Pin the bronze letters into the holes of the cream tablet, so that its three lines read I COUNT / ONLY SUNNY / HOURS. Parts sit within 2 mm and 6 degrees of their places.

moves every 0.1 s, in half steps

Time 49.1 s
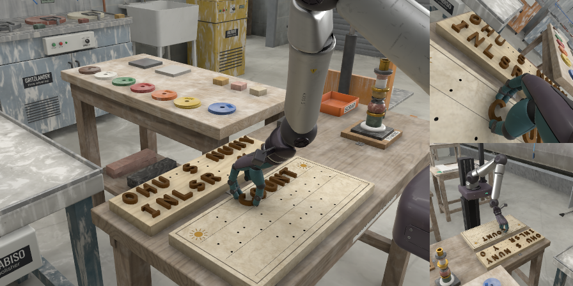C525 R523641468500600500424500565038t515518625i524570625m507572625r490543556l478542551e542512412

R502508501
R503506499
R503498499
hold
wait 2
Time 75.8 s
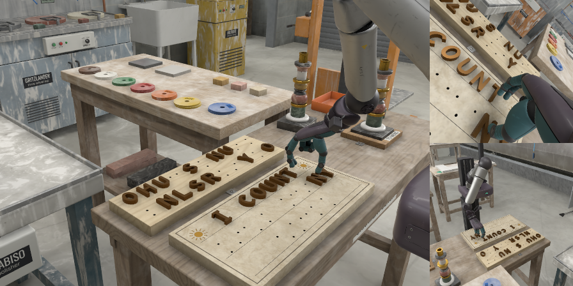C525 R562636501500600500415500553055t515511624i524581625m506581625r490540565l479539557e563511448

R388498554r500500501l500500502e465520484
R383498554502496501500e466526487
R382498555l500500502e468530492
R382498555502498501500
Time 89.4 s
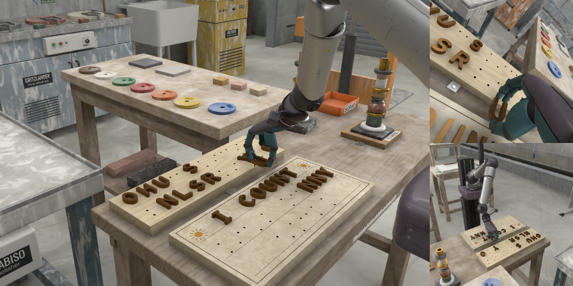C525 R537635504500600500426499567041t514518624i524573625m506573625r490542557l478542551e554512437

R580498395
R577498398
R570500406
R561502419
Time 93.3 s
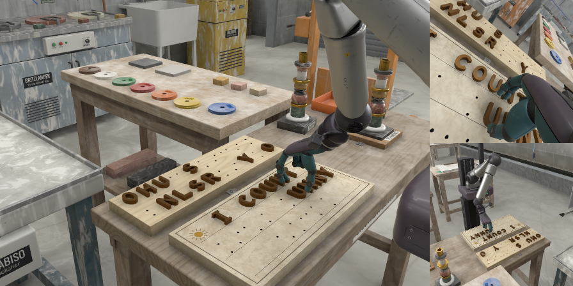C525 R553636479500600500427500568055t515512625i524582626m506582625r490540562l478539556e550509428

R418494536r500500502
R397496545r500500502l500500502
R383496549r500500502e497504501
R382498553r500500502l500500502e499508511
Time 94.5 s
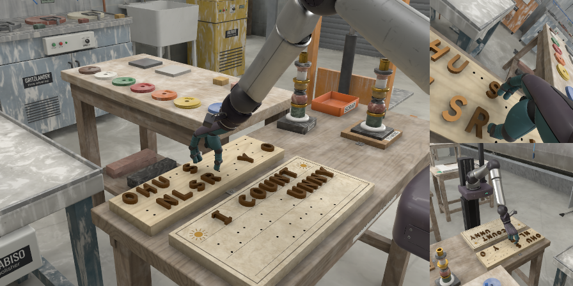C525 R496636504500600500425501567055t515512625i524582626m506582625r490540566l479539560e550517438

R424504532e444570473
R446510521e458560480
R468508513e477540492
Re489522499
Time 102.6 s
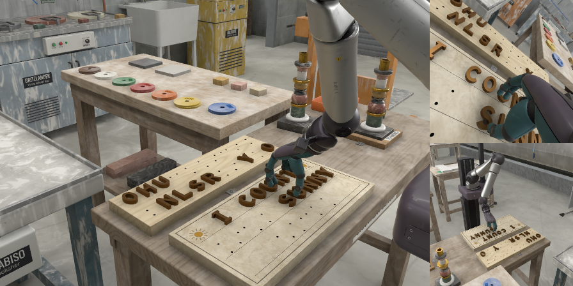C525 R546636475500600500428500570055t515512625i524582626m506582626r490541563l478539557e546509419

R465496597500496500500i500499500
R461498608r500500502l501500502e524510565
R461498613r500500502
R460498614499498502500
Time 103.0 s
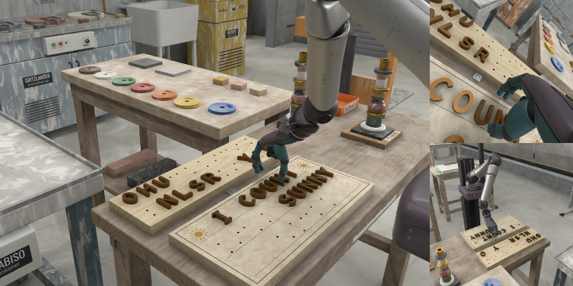C525 R539636493500600500427500569055t515512625i524581626m506582626r490541565l479539559e550510429

R460498614r500499501l500500501
R458496614502496501500
R460498610
R464498601502498501500
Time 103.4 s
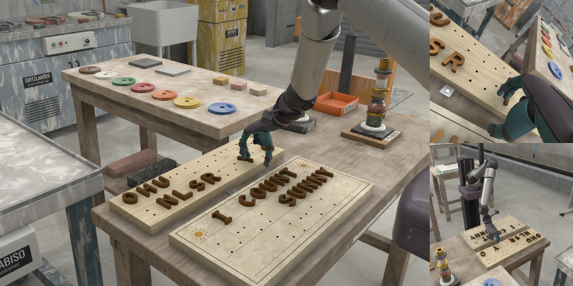C525 R532636513500600500426500567055t515512625i524581626m506582626r490540566l479539560e554515440

R469500588
R477504565500498500500
R484510543
R492508523
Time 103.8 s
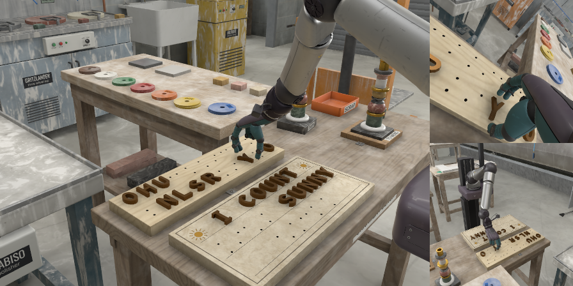C525 R527637523500600499425501567055t515512625i524581626m506582626r490540566l479539560e555521447

hold
hold
hold
hold
R501510498
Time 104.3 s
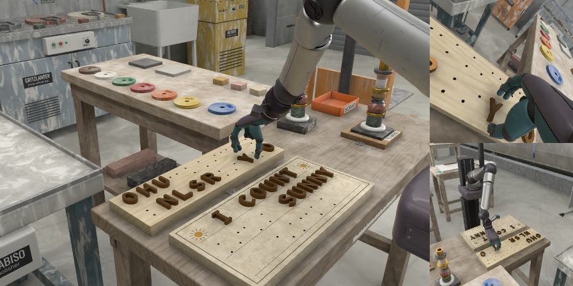C525 R527637524500600500425500567055t515512625i524581626m506582626r490540566l479539560e555522447

R501520498502502501500
R501524498
R500520500t500505500i500495500m500494500
R501514498
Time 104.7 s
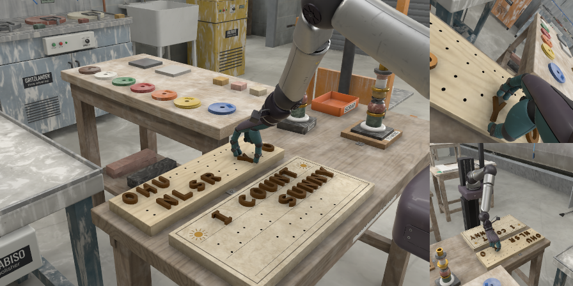C525 R527641524500600501426500567050t515514625i524579626m506579626r490540566l479539560e555525448

Ri500494500m500494500
Rt500504500i500493500m500494500
Ri500493500m500494500
Rt500500499i500492499m500494499
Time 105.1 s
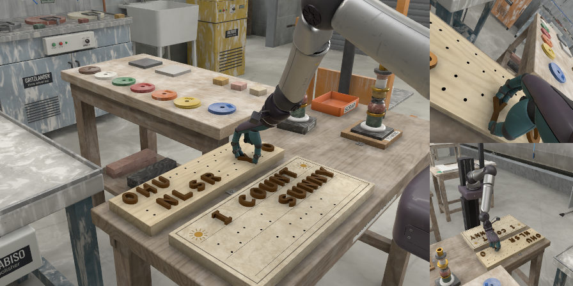C525 R527642524500600501426499567043t515516625i524573626m506573626r490540566l479539560e555525449

R503504499t500504499i499497499m500498499
Rt501510499i499496499m500497499r500501498l500500498
R504500497t501515498i499495499m500496499r500500497
R504486497l501500497
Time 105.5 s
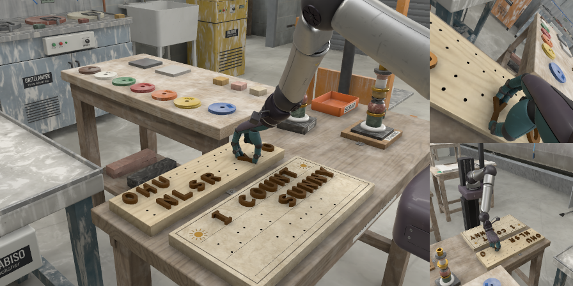C525 R527642524500600501426499567041t515517624i524572626m506573626r491540564l479539558e555525449

R504472497t501514498i499493498m500494498r500500497
R503462495t501513498r500500497l501501497
R504462488
R503472468r499500497l500500498e496472478
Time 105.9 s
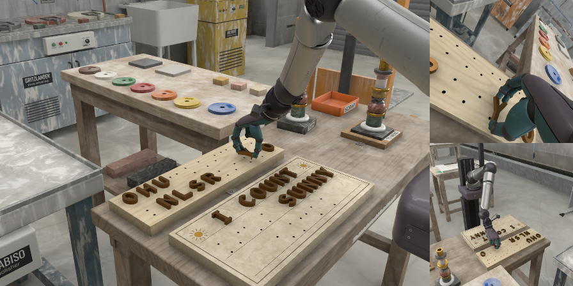C525 R527636523500600501426500567041t515517624i524572625m506572625r491540561l479540555e555521447

R505482444l500500498e493466467
R507490413r500501497l500500498e488462455
R511496390e484458441
R511498377r500501498l500501498e477462431
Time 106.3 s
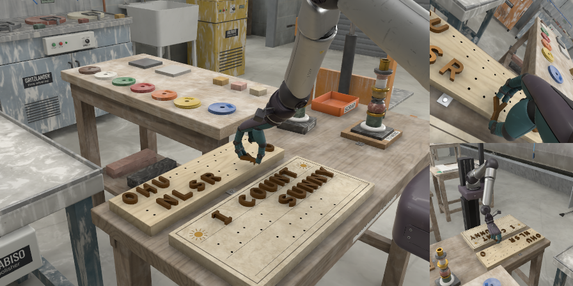C525 R528635509500600501426499567041t515517624i524572625m506572625r490541557l479540552e553515440

R511498372
R512500371
R512500371i500493499r500502499l500501499
R513500373
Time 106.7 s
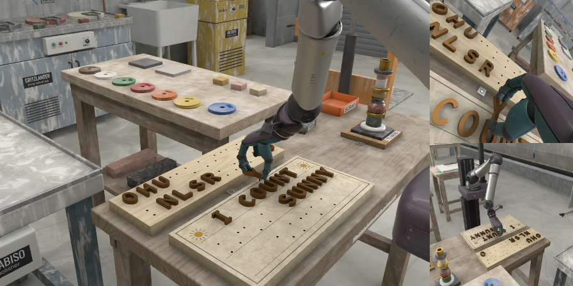C525 R530635487500600501426499567041t515517624i524572625m506572625r490542556l478541551e548510425

R511500372
R513500373
R512500375e485488408
R513500387e490490416
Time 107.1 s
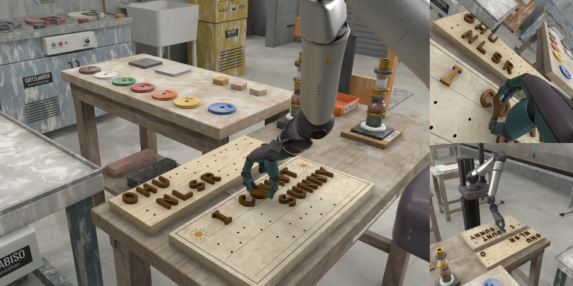C525 R531635465500600501426499567041t515517624i524572625m506572625r490543556l478542550e544507409

R510502401
R508508425
R507512449e483518450
R505510473e486518470
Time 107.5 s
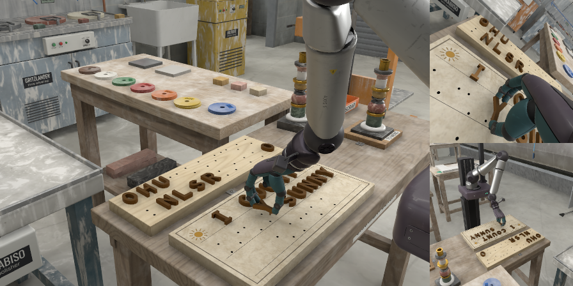C525 R532636452500600501426499567041t515517624i524572625m506572625r490543556l478542550e542508397

Re492512485
hold
hold
hold
R502502501
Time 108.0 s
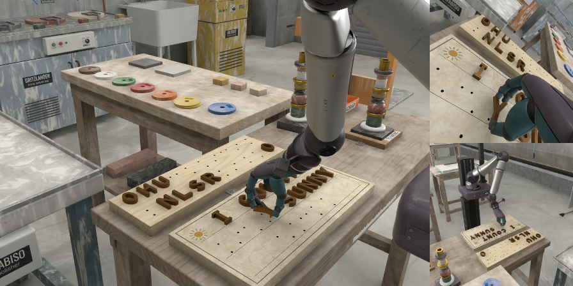C525 R533637452500600501426500567041t515517624i524572625m506572625r490543556l478542550e541509395

R502506501
R504510502
R504512502
R504514502
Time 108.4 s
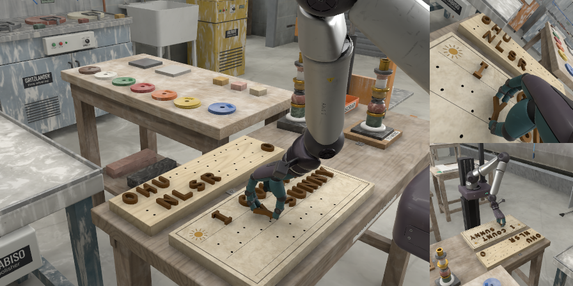C525 R533639452500600500426500567041t515517624i524572625m506572625r490543556l478542550e540511395

R502514501
R503514499
R503512499
R503512499
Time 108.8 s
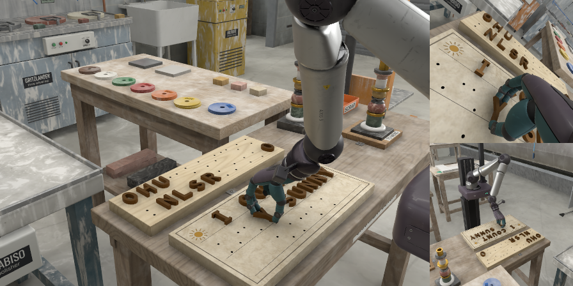C525 R533641452500600500426500567041t515517624i524572625m506572625r490543556l478542550e538514395

hold
hold
R502498501
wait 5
Rt501508499i499496499m500496499
R503498499t500502500i500499500m500499500
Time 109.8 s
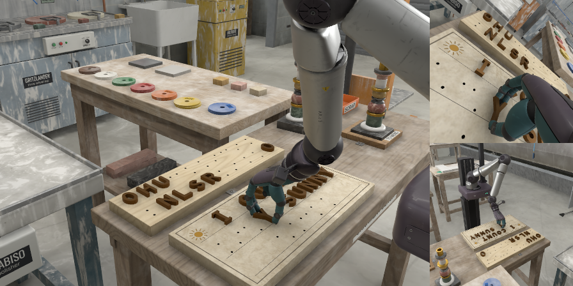C525 R533642452500600501426500567041t515516624i524572625m506572625r490543556l478542550e537515395

Rt500498500i500502500m500502500
R503494499t500497500i500504500m500504500
R503482499t500494500i500509500m500508500r500500501l500500501
R502470501m500507500r500500503l500499503
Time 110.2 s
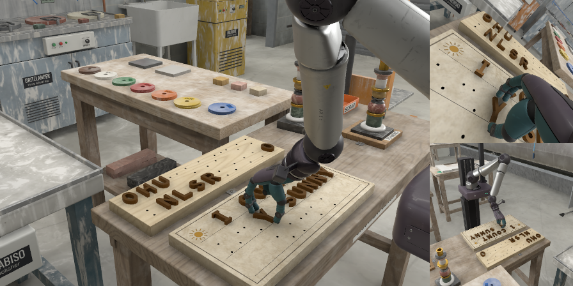C525 R533640452500600501426500567053t515512624i524579626m506579626r490543556l478542551e538514395

R502468501500498500500t500499500r500499503l501497504
R499474502500496500500t500509500i499493500m500493500r500498509l501498508
R491484504500488500500t500514500i499488500m500488500
R479490509499480502500t500513500i499488500m500488500l500500504
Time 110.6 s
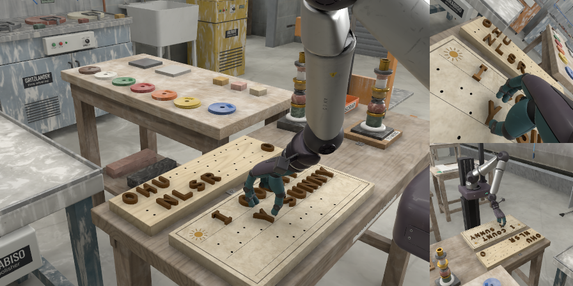C525 R531636453500600501423500564037t515520625i524572626m506572626r491541565l479539559e541509395

R467494514499470502500t500511500i500488500m500489500
R458496519499462502500t500509500i500494500m500494500
R455498521500456500500t500503500i500495500m500495500e507498551
R452498522500454500500m500498499e508500554
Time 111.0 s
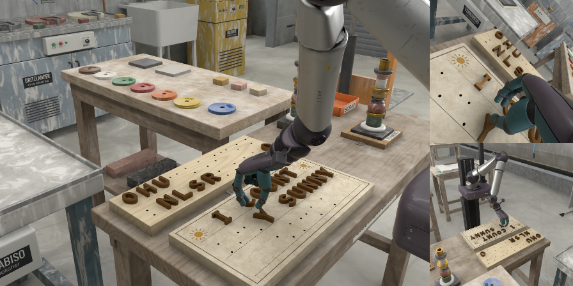C525 R524636456500600500411500545020t515529625i523564626m506563626r490541566l479539559e542509402

R452498522500454500500t500504499i500496499m500496499r500500499l500500499
R453498520500454500500t500500499i500499500m500499500r500499500l501500500
R451498519500454500500t500502500m500501500
R453498520500456500500i500501500l500500501
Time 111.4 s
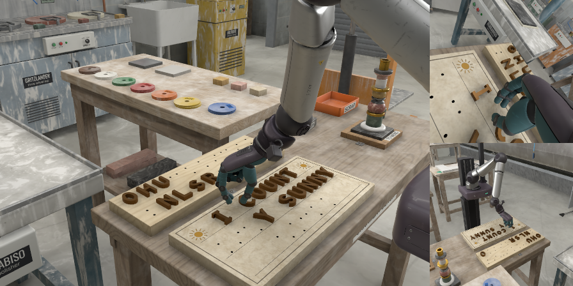C525 R515636459500600500402500519017t515531624i524562626m506562625r491540566l479539559e543510410

R452498522499456502500m500501500
R454498523499456502500
R452498522499454502500
R453498520500454500500
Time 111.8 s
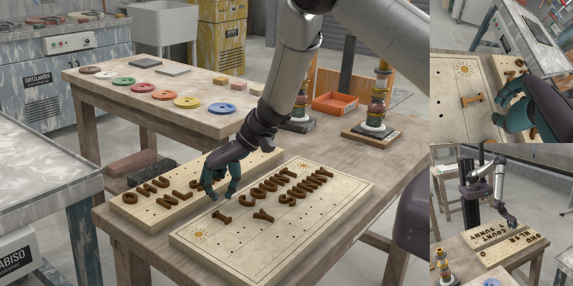C525 R507636463500600500400500493016t515531624i524562625m506563625r491540566l479539560e542513416

R453498520500454500500
R453498520500456500500
R452498522499456502500
R452498522499456502500e486548527
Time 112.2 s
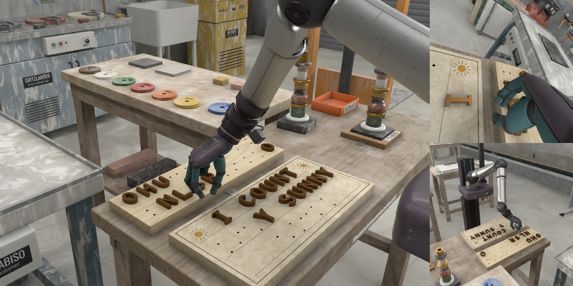C525 R498636467500600500406500466016t515531624i524562625m506563625r491540566l479539560e540519421

R452498522500454500500
R453498520500454500500
R453498520502454501500
R455498521501456503500
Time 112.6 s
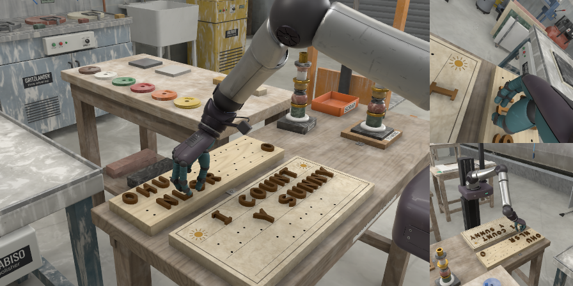C525 R489636470500600500419500442016t515531624i524562625m506563625r491540566l479539560e538528426

R458498519499460502500
R464502517500466500500
R474506511500474500500
R483510507500482500500
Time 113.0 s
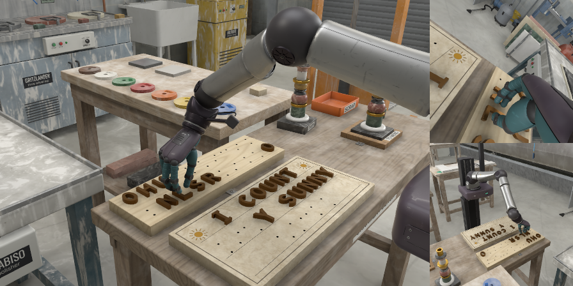C525 R483637473500600500432500427016t515531624i524562625m506563625r491540566l479539560e538537431

hold
R499504502
R502500501
hold
hold
